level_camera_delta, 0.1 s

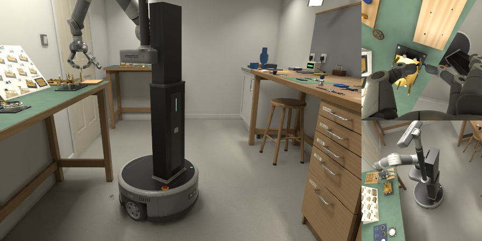R -667 130 1608, 2 100 0, 95 -1 30, 18, tips 0 -23 158, 30 116 164, 0 18 160, -30 114 166. Base. Camera 1130, 0 30 96, 100 0 0

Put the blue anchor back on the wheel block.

R531517549501493501496t500501499i500500500m500498499r500505495 B500500500
